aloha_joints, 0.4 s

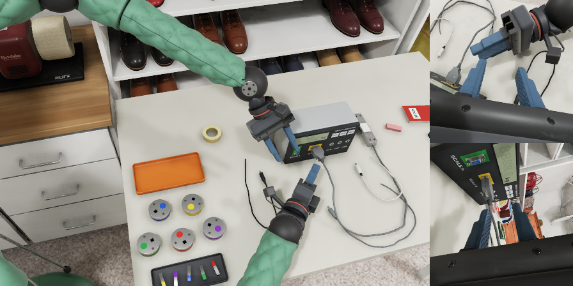R joints -7 43 1 98 41 1 92, 772 -590 92, 100 8 0, 0 0 100, 33. L joints 90 -14 -114 64 130 -31 110, 731 -509 175, -8 -67 -74, -83 46 -32, 45. Torso joints 760. Camera 139 -671 946, 52 34 -79, 56 -83 1
[1.574, -0.244, -1.998, 1.112, 2.268, -0.541, 1.921, 0.41, -0.124, 0.755, 0.020, 1.703, 0.710, 0.020, 1.606, 0.30, 0.760]

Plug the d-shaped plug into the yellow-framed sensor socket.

[1.572, -0.244, -1.997, 1.109, 2.267, -0.544, 1.918, 0.41, -0.200, 0.767, 0.087, 1.772, 0.722, 0.004, 1.611, 0.30, 0.759]
